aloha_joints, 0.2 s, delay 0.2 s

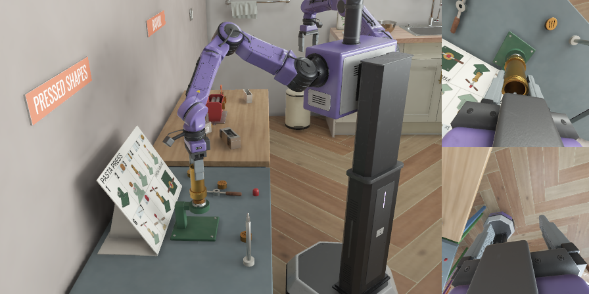R joints 132 9 -13 54 32 -93 12, 623 -387 377, 0 0 -100, 0 -100 0, 94. L joints 133 40 -87 96 75 -68 144, 69 707 224, 0 0 -100, -95 32 0, 44. Torso joints 803. Base. Camera -981 1351 873, 74 -53 -42, -59 -80 -4
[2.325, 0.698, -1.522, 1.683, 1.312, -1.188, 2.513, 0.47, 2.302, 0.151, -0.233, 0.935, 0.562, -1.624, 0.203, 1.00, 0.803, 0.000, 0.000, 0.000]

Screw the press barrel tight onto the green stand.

[2.315, 0.714, -1.498, 1.681, 1.315, -1.161, 2.508, 0.36, 2.302, 0.152, -0.233, 0.936, 0.562, -1.623, 0.201, 1.00, 0.803, 0.000, 0.000, 0.000]
